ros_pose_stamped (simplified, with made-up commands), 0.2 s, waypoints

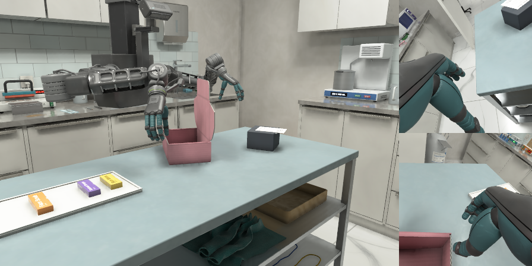R 527 -448 111, 17 4 -98, 27 -96 1, 48, tips 15 16 124, 21 78 126, 4 78 126, -12 79 122. L 489 249 155, 0 0 -100, -100 0 0, 96, tips 15 12 123, 21 -106 124, 4 -106 125, -13 -107 122. Base. Camera 1095 -1265 356, -45 86 -24, 89 46 -1
right_pose: {position: {x: 0.5266, y: -0.4478, z: 0.1113}, orientation: {x: -0.987, y: -0.137, z: -0.087, w: 0.009}}
right_gripper: {position: 0.0477}
right_thumb: {thumb_x: 0.0150, thumb_y: 0.0156, thumb_z: 0.1244}
right_index: {index_x: 0.0209, index_y: 0.0782, index_z: 0.1257}
right_middle: {middle_x: 0.0039, middle_y: 0.0783, middle_z: 0.1256}
right_ring: {ring_x: -0.0121, ring_y: 0.0791, ring_z: 0.1218}
left_pose: {position: {x: 0.4885, y: 0.2487, z: 0.1548}, orientation: {x: 0.707, y: -0.707, z: 0.000, w: 0.000}}
left_gripper: {position: 0.0960}
left_thumb: {thumb_x: 0.0151, thumb_y: 0.0120, thumb_z: 0.1231}
left_index: {index_x: 0.0211, index_y: -0.1056, index_z: 0.1242}
left_middle: {middle_x: 0.0040, middle_y: -0.1062, middle_z: 0.1253}
left_ring: {ring_x: -0.0125, ring_y: -0.1069, ring_z: 0.1215}
base: {forward: 0.0000, left: 0.0000, turn_left: 0.000}

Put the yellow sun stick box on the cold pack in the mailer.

right_pose: {position: {x: 0.5100, y: -0.5463, z: 0.0949}, orientation: {x: -0.996, y: 0.014, z: -0.087, w: -0.003}}
right_gripper: {position: 0.0481}
right_thumb: {thumb_x: 0.0151, thumb_y: 0.0153, thumb_z: 0.1244}
right_index: {index_x: 0.0209, index_y: 0.0787, index_z: 0.1257}
right_middle: {middle_x: 0.0039, middle_y: 0.0784, middle_z: 0.1255}
right_ring: {ring_x: -0.0121, ring_y: 0.0793, ring_z: 0.1218}
left_pose: {position: {x: 0.4885, y: 0.2489, z: 0.1547}, orientation: {x: 0.707, y: -0.707, z: 0.000, w: 0.000}}
base: {forward: 0.0001, left: 0.0004, turn_left: 0.000}
